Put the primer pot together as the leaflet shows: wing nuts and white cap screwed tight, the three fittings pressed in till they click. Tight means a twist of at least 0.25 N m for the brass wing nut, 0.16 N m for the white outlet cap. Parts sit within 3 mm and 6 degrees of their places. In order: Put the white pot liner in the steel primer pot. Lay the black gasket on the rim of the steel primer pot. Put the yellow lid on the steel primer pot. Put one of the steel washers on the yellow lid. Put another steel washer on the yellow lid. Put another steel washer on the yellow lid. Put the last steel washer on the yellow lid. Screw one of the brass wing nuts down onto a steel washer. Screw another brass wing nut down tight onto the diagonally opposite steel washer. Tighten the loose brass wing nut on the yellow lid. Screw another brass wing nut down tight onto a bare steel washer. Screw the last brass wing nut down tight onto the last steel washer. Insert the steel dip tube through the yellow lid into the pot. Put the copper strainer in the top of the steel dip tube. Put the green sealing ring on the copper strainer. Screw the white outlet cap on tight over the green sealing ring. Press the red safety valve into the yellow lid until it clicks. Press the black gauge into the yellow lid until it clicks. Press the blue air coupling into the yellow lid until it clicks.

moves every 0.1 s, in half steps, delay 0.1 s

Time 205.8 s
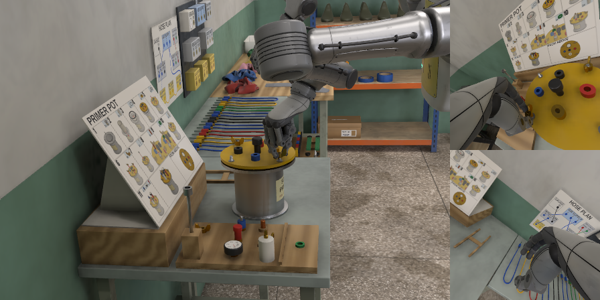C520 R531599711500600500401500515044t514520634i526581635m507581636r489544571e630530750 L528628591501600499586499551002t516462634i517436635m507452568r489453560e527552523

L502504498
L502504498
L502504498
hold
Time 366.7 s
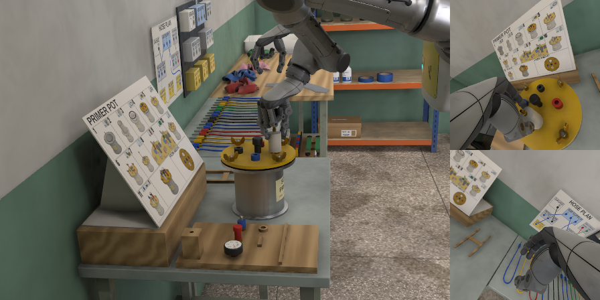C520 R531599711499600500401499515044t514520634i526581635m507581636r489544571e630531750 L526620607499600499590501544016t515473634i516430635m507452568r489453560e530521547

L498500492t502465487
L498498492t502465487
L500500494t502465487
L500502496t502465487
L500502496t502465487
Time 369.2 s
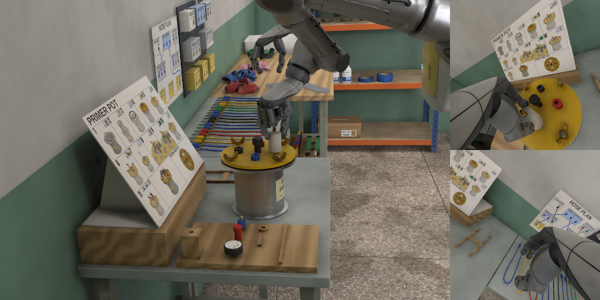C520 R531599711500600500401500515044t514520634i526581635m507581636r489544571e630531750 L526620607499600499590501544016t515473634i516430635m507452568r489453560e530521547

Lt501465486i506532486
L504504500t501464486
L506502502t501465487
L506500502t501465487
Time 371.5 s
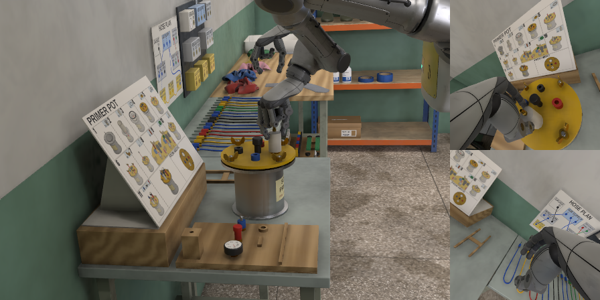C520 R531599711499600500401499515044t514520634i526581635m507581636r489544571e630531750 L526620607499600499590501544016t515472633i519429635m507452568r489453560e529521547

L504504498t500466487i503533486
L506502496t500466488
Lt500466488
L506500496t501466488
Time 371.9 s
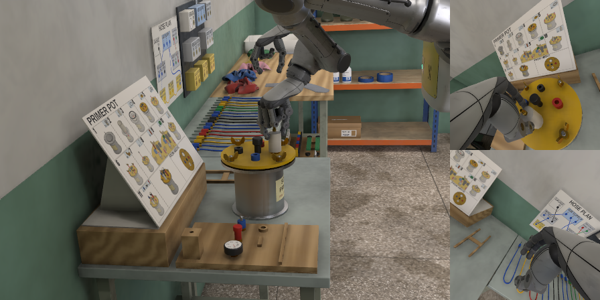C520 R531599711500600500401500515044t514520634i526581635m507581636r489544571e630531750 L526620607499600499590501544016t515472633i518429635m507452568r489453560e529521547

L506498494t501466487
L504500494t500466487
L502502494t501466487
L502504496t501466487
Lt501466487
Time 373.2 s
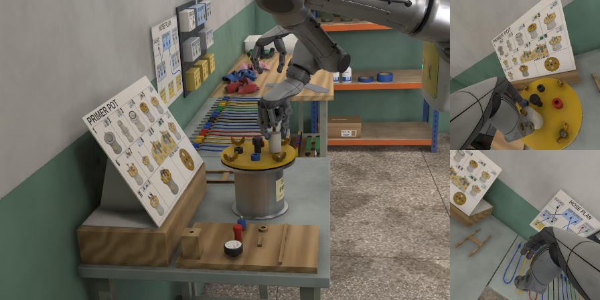C520 R531599711499600500401499515044t514520634i526581635m507581636r489544571e630531750 L526620607499600499590501544016t515473634i517430635m507452568r489453560e529522547

L500506494t501465487
L500502492t501465487
L501502490t501465487
L499502488t501465487
L498500492t501465487
L500502496t501465487
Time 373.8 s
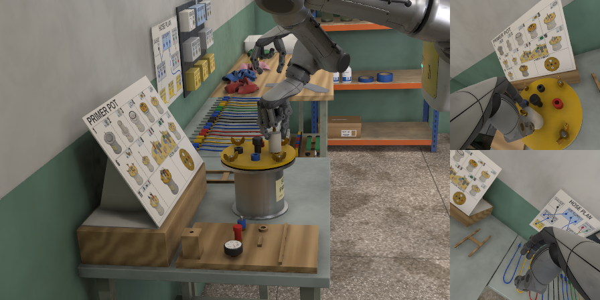C520 R531599711500600500401500515044t514520634i526581635m507581636r489544571e630531750 L526620606499600499590501544016t515474634i517431635m507452568r489453560e529522546

L500502498t501464487i505531487
L500504496t501465487
Lt501464487
L502504496t501464487
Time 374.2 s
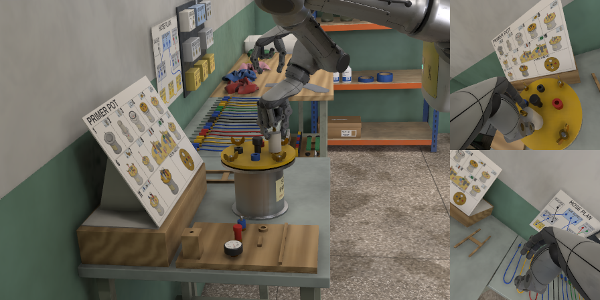C520 R531599711499600500401499515044t514520634i526581635m507581636r489544571e630531750 L526620607499600499590501544016t515474634i516431635m507452568r489453560e529522546

L498502496t501465487
L498502494t501465487
L498502492t501464487
L496500494t501464487
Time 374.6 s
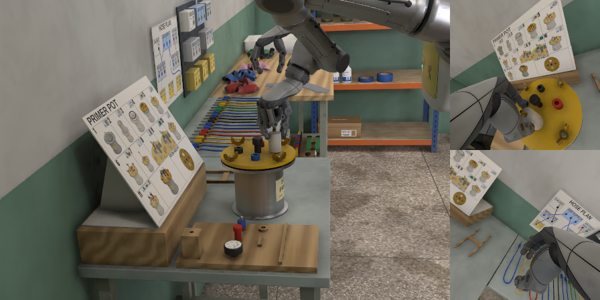C520 R531599711499600500401499515044t514520634i526581635m507581636r489544571e630531750 L525620607499600499590501544017t515474634i516431635m507452568r489453560e529522546

L498500498t501464487
L500502498t501464487
L500504498t501464487
Lt501464487
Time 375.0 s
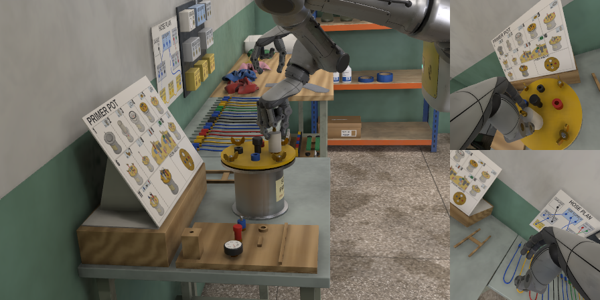C520 R531599711499600500401499515044t514520634i526581635m507581636r489544571e630531750 L525620607499600499590501544017t515474634i516431635m507452568r489453560e529522546

L500504498t501464487
L498504498t501464487
L498502500t501464487
Lt501464487
L498500502t501464487
L500498500t500464487
L500500498t500464487
L502502498t501463486
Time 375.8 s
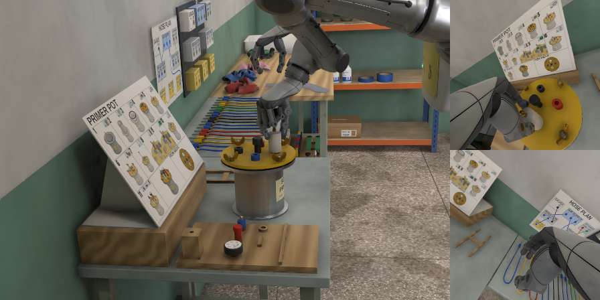C520 R531599711499600500401499515044t514520634i526581635m507581636r489544571e630531750 L525620607500600499590501544017t515474634i516431635m507452568r489453560e529522547

L502504498t500464487
Lt501463486
L500504500t500463486
L502504502t500463486
L504502504t500464487
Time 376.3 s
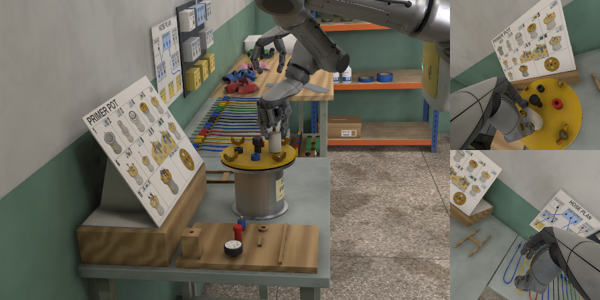C520 R531599711499600500401499515044t514520634i526581635m507581636r489544571e630531750 L525620607499600499590501544016t515474634i516431635m507452568r489453560e529522547

L502502498t500464486
Lt500464486i506532486
L500504498t500464486
Lt500464486
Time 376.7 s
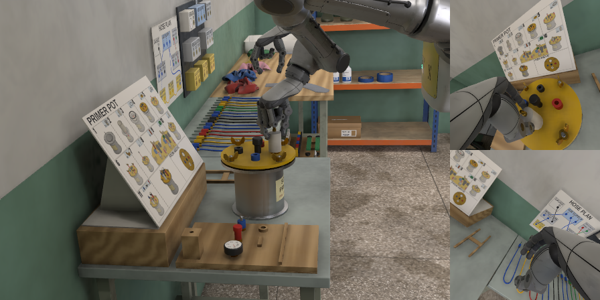C520 R531599711499600500401500515044t514520634i526581635m507581636r489544571e630531750 L526620607499600499590501544016t515474634i516430635m507452568r489453560e529522547

L502506496t500465487
L502506498t500465487
L504502502t499465487
Lt499464487
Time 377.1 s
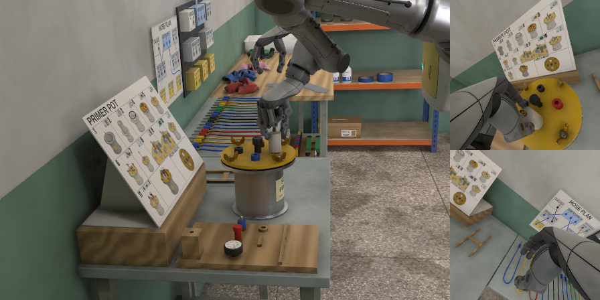C520 R531599711499600500401499515044t514520634i526581635m507581636r489544571e630531750 L526620607499600499590501544016t515474634i517430635m507452568r489453560e529522547

L506502502t500464486
L508500500t500464486
L506500498t499465487
L504502498t499466487
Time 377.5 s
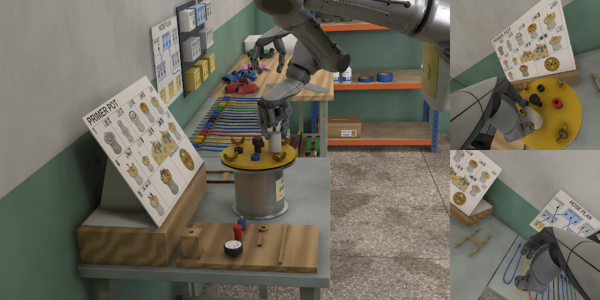C520 R531599711500600500401500515044t514520634i526581635m507581636r489544571e630531750 L526620607499600499590501544016t515472633i517429635m507452568r489453560e529522547

L504504498t499466487
L502504498t499466487
Lt499466487
L506502498t499465487
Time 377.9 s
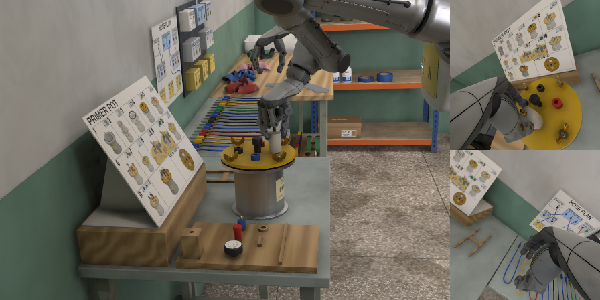C520 R531599711499600500401499515044t514520634i526581635m507581636r489544571e630531750 L526620607499600499590501544016t515473633i517430635m507452568r489453560e529522547

L508502498t499465487
L508502498t499466487
L510500499t499466487
L506498496t499466487
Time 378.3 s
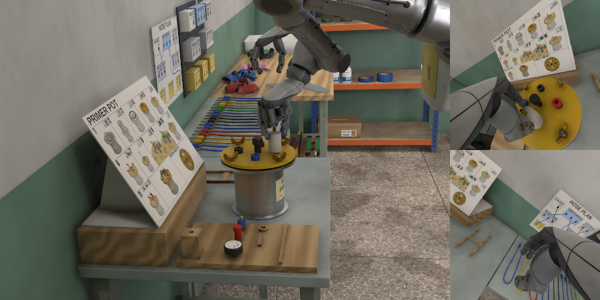C520 R531599711500600500401500515044t514520634i526581635m507581636r489544571e630531750 L526620607499600499590501544015t515472633i517429635m507452568r489453560e529522547

L504500496t499467487
Lt499467487
Lt499466487
Lt499467487
Lt499467487
L504500496500518500500t499466487
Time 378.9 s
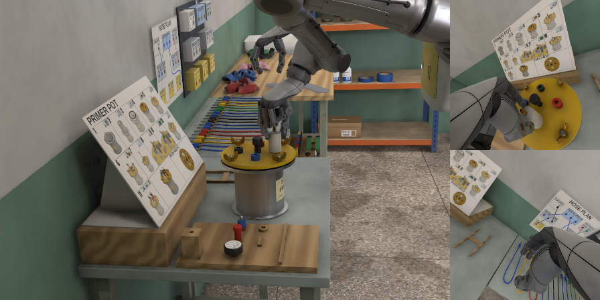C520 R531599711500600500401500515044t514520634i526581635m507581636r489544571e630531750 L526620607499600499590501544016t515472633i517429635m507452568r489453560e529522547

L502500496500562500500t498466487i505534485
L502500496502598498500t499466487e503498410
L502500496502612498500t499466487
L502500498502616498500t499466487e516504385
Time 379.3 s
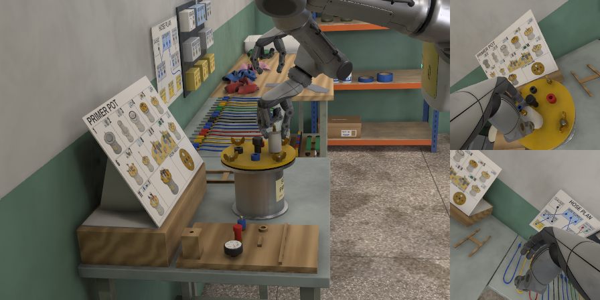C520 R531599711499600500401499515044t514520634i526581635m507581636r489544571e630531750 L526620607499600499600501506016t515472633i519429635m507452568r489453560e529522537

L504500498502616498500t498466488i502533486
L504500498502616498500t499466487e527496405
L504500498502616498500t499466487
L504500498502616498500t499466487
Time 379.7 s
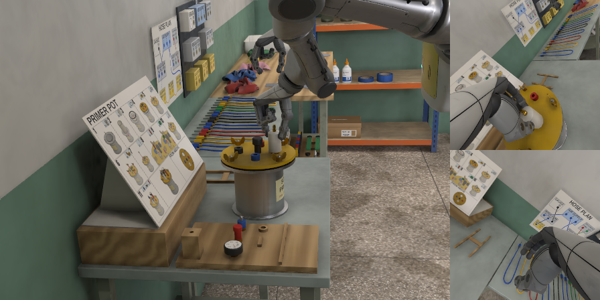C520 R531599711499600500401500515044t514520634i526581635m507581636r489544571e630531750 L525620607498600500571501430016t515472634i519429635m507452568r489453560e534521515

L504500498502616498500t499466487
L504500498502616498500t500466487
L504500498500614496500t500466487e488472583
L504500498500616498500t500466487
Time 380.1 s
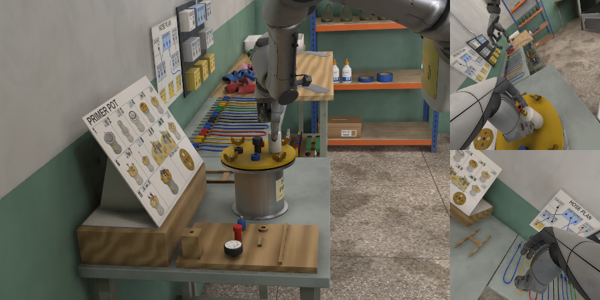C520 R531599711499600500401499515044t514520634i526581635m507581636r489544571e630531750 L526620608499600502494502400016t515473633i519429635m507452568r489453560e536513517

L506500498498614498500t500465487e472540569
L506500496498614498500t500465487e467570556
L502500494498614500500t500464487i503530487e472564571
L502500494498616500500t500464487
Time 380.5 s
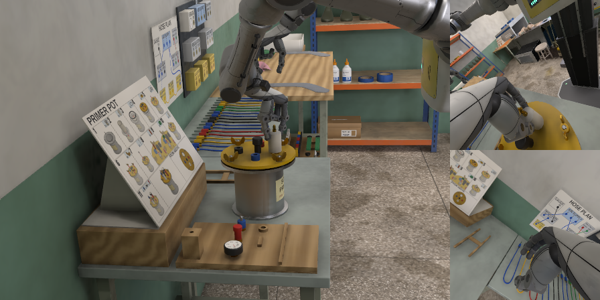C520 R531599711500600500401500515044t514520634i526581635m507581636r489544571e630531750 L526620608501600502421502438016t515474634i519431635m507452568r489453560e531519531

L504500496496614500500t501465487i504532486
L502500496498614502500t500465487
L502500496498614502500t501465487
L504500496498614502500t501464486e517490599
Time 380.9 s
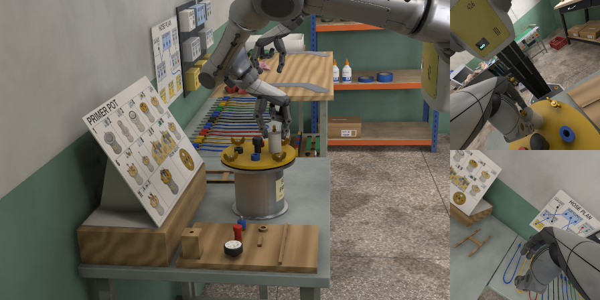C520 R531599711499600500401499515044t514520634i526581635m507581636r489544571e630531750 L527620607502600501402502518016t515473634i516430635m507452568r489453560e529524549

L504500498498616502500t500465487
L502500498498598502500t500465487
L502500498498554500500t500465487
Lt500464486
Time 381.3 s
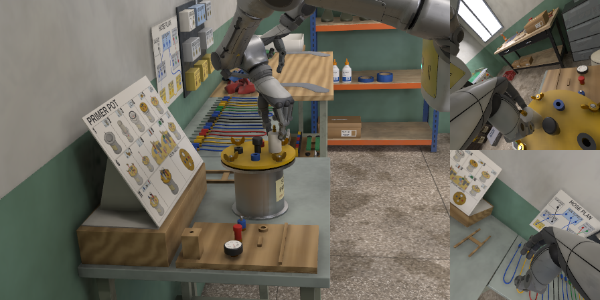C520 R531599711500600500401500515044t514520634i526581635m507581636r489544571e630530750 L526620607502600500444501583016t515473634i516430635m507452568r489453560e532520565

Lt500465487
Lt500465487
L504498498500500502500t499478494i503520494
L502492498502502502500t500496499i501504499
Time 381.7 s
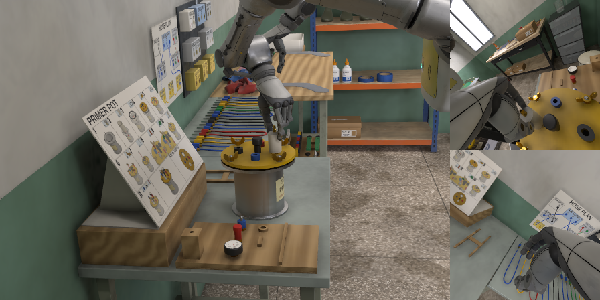C520 R531599711500600500401500515044t514520634i526581635m507581636r489544571e630531750 L526620607502600499450502587016t515473634i516430635m507452568r489453560e533520567

L502488498502482502500t500501500i500499500
L502490498502436502500
L502492498502398502500e481520445
L500496496502382500500t500501500i500501500e482518427
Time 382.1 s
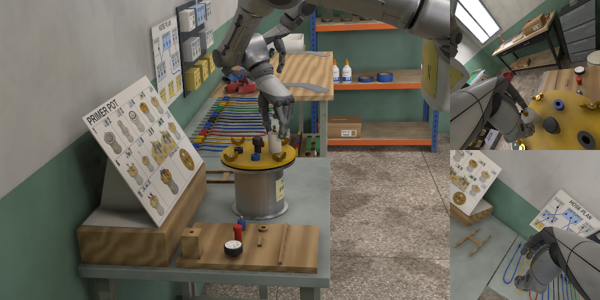C520 R531599711499600500401500515044t514520634i526581635m507581636r489544571e630531750 L527619607500600500434501575020t514475634i516427636m507452568r489453560e532520563

L498498496500378500500t499504500i500497500
L500500496500378500500t499505500i500494500m500501505r500502504
L500498496502378500500t499502500i500493499m500501506r500501505e498496394
L502498496504376500500t500499500i500496499m500500506r500501506
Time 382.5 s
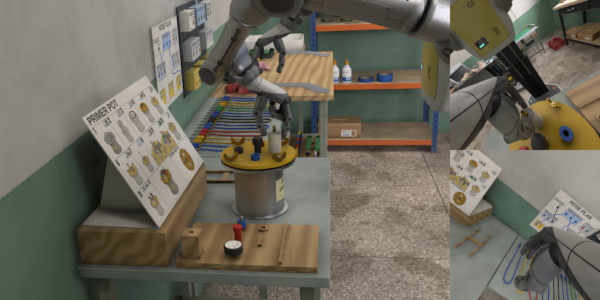C520 R531599711499600500401499515044t514520634i526581635m507581636r489544571e630531750 L526619607500600499400500497024t514479634i516424636m507452569r489453561e529522546

L502498496504378500500i500499500m499500507r500501506
L502498496504380500500m499500506r500501505
L500496496504378500500r500502504
L502496496502378500500i500501500m500500502
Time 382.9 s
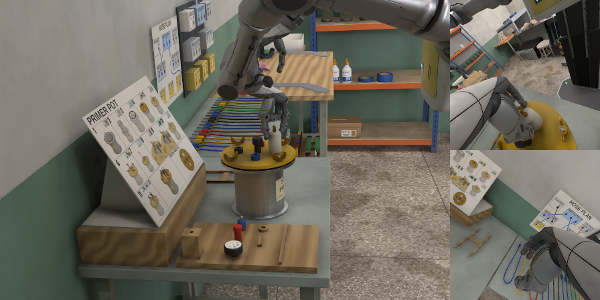C520 R531599711499600500401499515044t514520634i526581635m507581636r489544571e630530750 L526619607500600499441499420025t514478634i516420635m507453578r489455569e532518524

L502498496502380502500
L502498498502380502500r500500501
L502498498502378502500
L502498496500378502500e492496542
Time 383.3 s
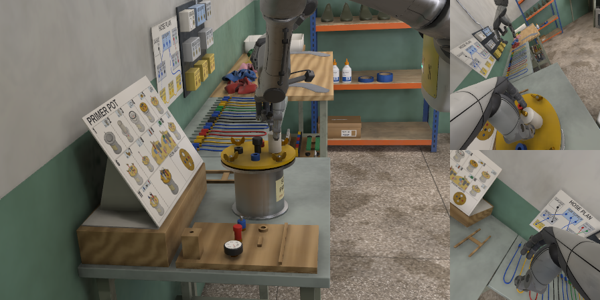C520 R531599711500600500401500515044t514520634i526581635m507581636r489544571e630531750 L526619607502600500526499403025t514478634i516421635m507453580r489457571e537510519

L502498494498378502500
L504500494496380502500
L504500496496380504500e482512605
L504498498496380504500
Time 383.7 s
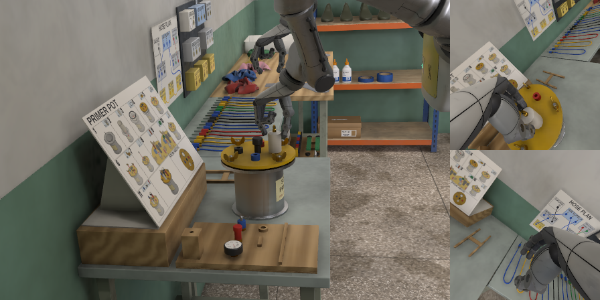C520 R531599711500600500401500515044t514520634i526581635m507581636r489544571e630530750 L526619607503600501592498460025t514478634i516421635m507453580r489456571e535509531

L506500496496378502500e500506618
L504502496496378502500
L506500498494398502500t500498500i500503500e507508591
L506498498494444502500t501496500i500505500
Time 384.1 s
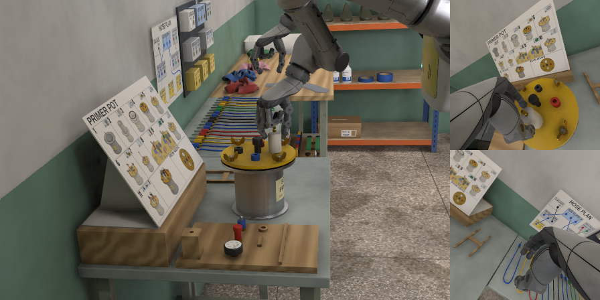C520 R531599711500600500401500515044t514520634i526581635m507581636r489544571e630531750 L526619607501600502588498547025t514478634i516421635m507453580r489456571e533511552

L504498498
Lt501496500i500505500
Li499500500
L502498498500500500500t501497500i500499500
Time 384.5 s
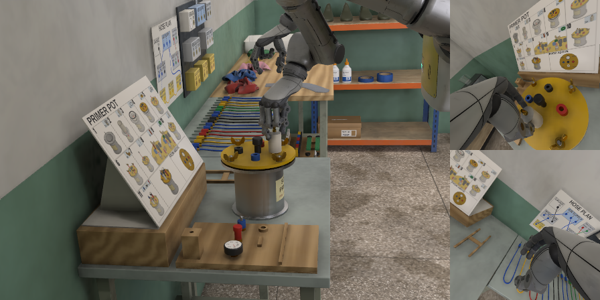C520 R531599711500600500401500515044t514520634i526581635m507581636r489544571e630531750 L526619607500600500574500568019t515474634i516424636m507453580r489456571e534511558

Lt500492499i501510498r500500499
Lt501479494i503524493m500500497r500500497
Lt503468488i505534487
Lt503471489i505531488m500500496r500500497
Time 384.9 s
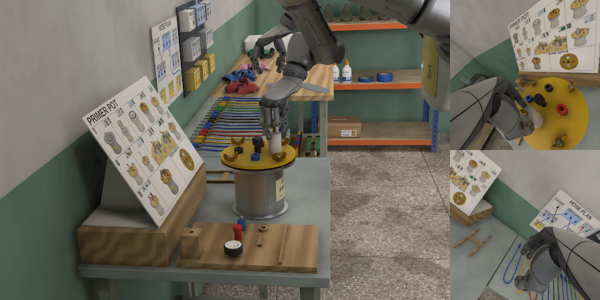C520 R531599711499600500401499515044t514520634i526581635m507581636r489544571e630531750 L526619607500600500574500568016t515471634i516426635m507453579r489456570e534511559

L500498498500518500500t502472490i504530489m500500497r500500497
L498498498500564500500t503474491i503529490m500500497r500500497
L500498498502604500500t502475492i504527491m500500497r500500497e494494426
L502498496504618500500t502478494i504523493m500500497r500499497
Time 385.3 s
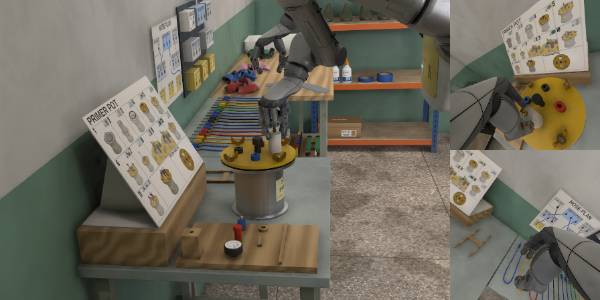C520 R531599711499600500401499515044t514520634i526581635m507581636r489544571e630531750 L526619607501600499586500551015t515471634i516427635m507453575r489456566e534511555

L502498498504622500500t502481495i503520494m500500497r500499497e496508382
L502498498502622500500t501484496i503518495m500500497r500499497
L504498498502622500500t501485496i502516496m500500497r500499497e509514376
L504498498504622498500t501486496i502515496m500499497
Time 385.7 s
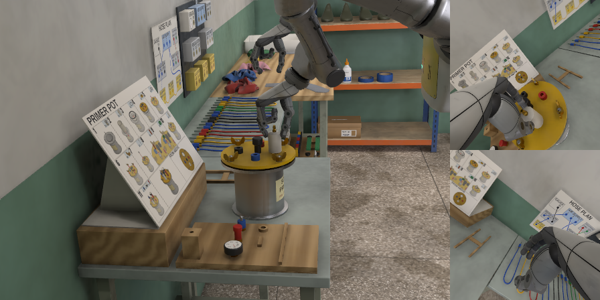C520 R531599711499600500401499515044t514520634i526581635m507581636r489544571e630531750 L526619607500600499594499465016t515472634i516427635m507453571r489455563e533511532

L504498498504622498500t501485496r500499499e516506423
L504498498502622498500t501485496i503516496m500499499r500499499
L504498498502620498500t501483496i503518495
L504498498502622496500t501481495i503520494
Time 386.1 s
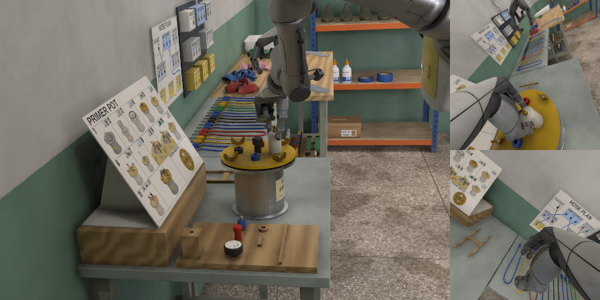C520 R531599711500600500401500515044t514520634i526581635m507581636r489544571e630531750 L526620607499600499531499405016t515472634i516426635m507452568r489454560e536511517

L504498498502622496500t501481495
L504498498500620496500t501481495e472534565
L504498498500620498500t501482495
L504498496498618498500t501482495
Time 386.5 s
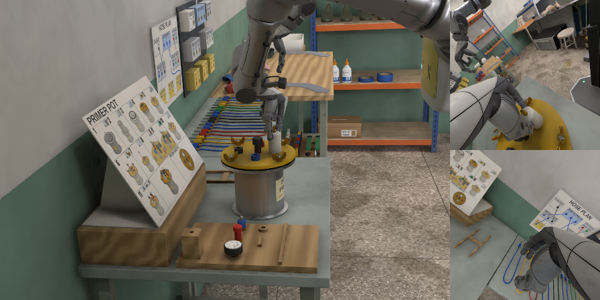C520 R531599711500600500401500515044t514520634i526581635m507581636r489544571e630531750 L526620607499600501444500417016t515472634i516427635m507452568r489454560e533515525

L506498496498618498500t501482495e481538599
L504498496498620498500t501482495e485544595
L504498496498620500500t500482495
L504498496498620500500t501481495
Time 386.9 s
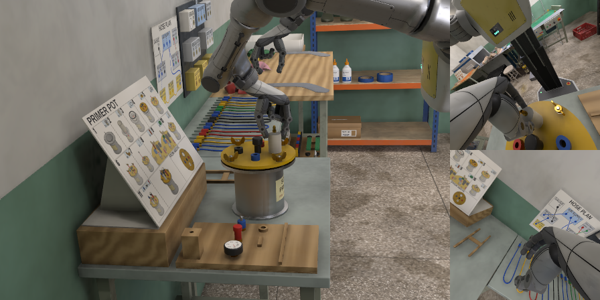C520 R531599711500600500401500515044t514520634i526581635m507581636r489544571e630531750 L526620607500600501400500491016t515472634i516427635m507452568r489454560e529522543

L504498496498620502500t501481495
L504498496498620502500t501481495
L504496496496602502500t500481495e520480569
L502496496496556500500t500482495
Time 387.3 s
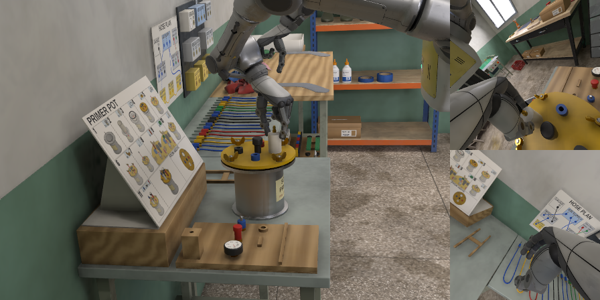C520 R531599711500600500401500515044t514520634i526581635m507581636r489544571e630530750 L526620607500600502431499573016t515472634i516427635m507452568r489454560e531522561

L502498496498516500500t500482495
Lt500482495i503518495
Lt500482495
L502496496t500489498i502511498
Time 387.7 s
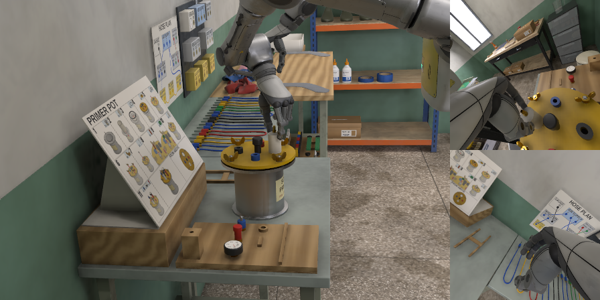C520 R531599711500600500401500515044t514520634i526581635m507581636r489544571e630530750 L526620607501600500451500587017t515473634i516428635m507452568r489454560e533520565

Lt500498500i500502500
L502494498500480500500t500501500i500499500
L502494498500434500500
L502498496502396500500i500499499e481526447
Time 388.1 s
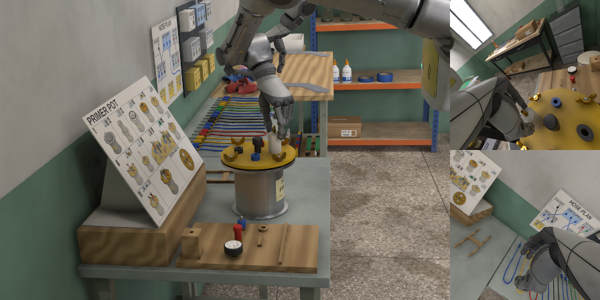C520 R531599711499600500401499515044t514520634i526581635m507581636r489544571e630530750 L526619607500600500447501585019t514474634i516426636m507452568r489454560e532520565

L500500496502382500500t500500499
L500498496502376500500t500503500i500496500
L502498496502376500500e491504401
L502498498502376500500m500500501r500501501
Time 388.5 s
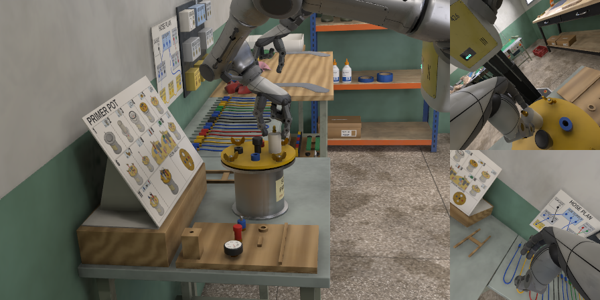C520 R531599711500600500401500515044t514520634i526581635m507581636r489544571e630531750 L526619607500600499402500519021t514475634i516425635m507452568r489454560e529523550

L502496498502378498500m500501506r500502505
L502496498504378498500t500499500i500499500m500502508r500501507
L502498496504378500500t500499500m500502508r500500507
L502498496502376500500m500500506r500501506
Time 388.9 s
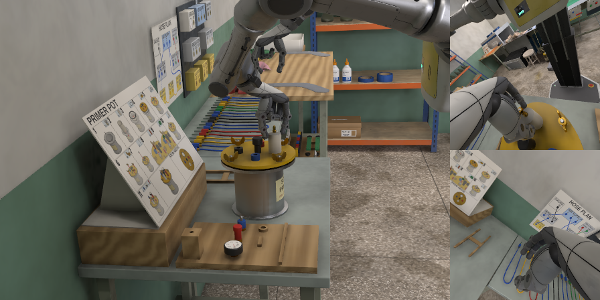C520 R531599711499600500401499515044t514520634i526581635m507581636r489544571e630531750 L526619607500600499424499436024t514478634i516422635m507453573r489455564e531520528

L502496498502378500500m500499504r500501504
L502496498504378502500m500499502r500501503
L502496498502376502500m500500502
L502496498502376502500e506468532
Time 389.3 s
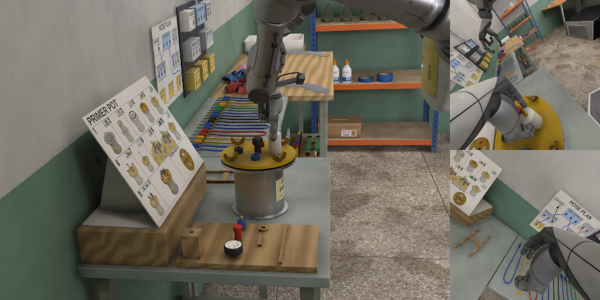C520 R531599711499600500401500515044t514520634i526581635m507581636r489544571e630531750 L526619607501600499503499400024t514477634i516421635m507453579r489456570e536512518

L502498498500378502500e494490546
L502500494498378502500
L502498494498378502500e481512585
L502498496498378504500e477528591
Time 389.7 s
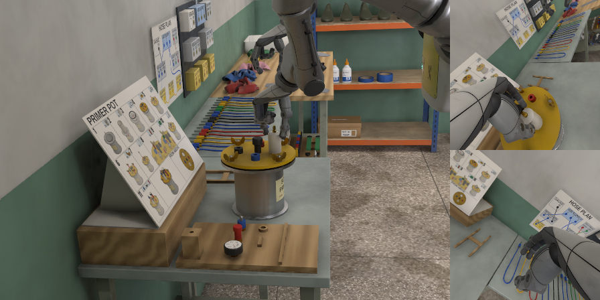C520 R531599711500600500401500515044t514520634i526581635m507581636r489544571e630531750 L526619607502600501581499441023t514477634i516421635m507454580r489456571e536508527

L504500494496378504500
L506500494496378502500
L506500496496378502500
L506500498494398502500t500497500i500503500
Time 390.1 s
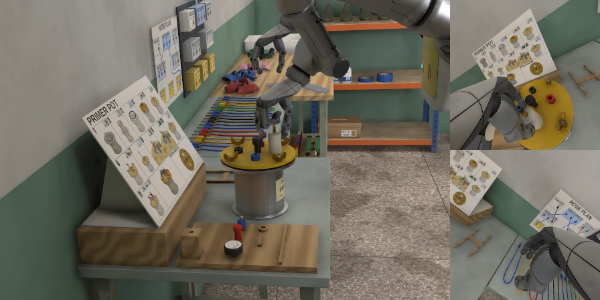C520 R531599711500600500401500515044t514520634i526581635m507581636r489544571e630531750 L526619607501600502597498526023t514477634i516421635m507453580r489456571e532512546

L506500498496444502500t501495500i500505500
L504498496498482500500
L504498492498496500500t501496500i500505500
Lt500492498i501510498m500499499r500500499
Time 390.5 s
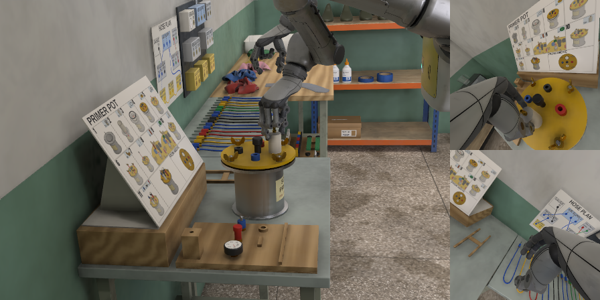C520 R531599711500600500401500515044t514520634i526581635m507581636r489544571e630531750 L526620607501600501574499567018t515473634i516424636m507453580r489456571e533514556

Lt502478494i503521494m500500497r500500497
L502500498500520500500t503469489i505529489m500500496
L500500498500564500500t502472490i504527490r500500497e498492464
L498498498500602500500t503472491i504528490m500500497r500500497
